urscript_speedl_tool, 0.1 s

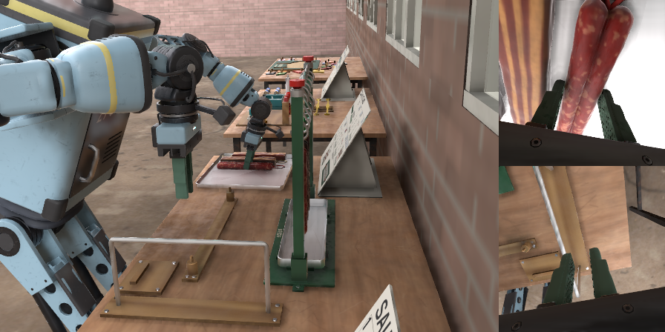R -123 304 887, 0 100 0, -15 0 -99, 20. L -26 552 1860, -26 96 6, -20 1 -98, 41. Base. Camera 576, -1 29 96, 100 4 0

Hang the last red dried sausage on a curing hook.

speedl(in_tool([0.000, 0.000, 0.000, 0.00, 0.00, 0.00]), a=5) # right
rq_move(208) # right
speedl(in_tool([0.000, 0.000, 0.000, 0.00, 0.00, 0.00]), a=5) # left
rq_move(183) # left
set_base([0.000, 0.000, 0.00])
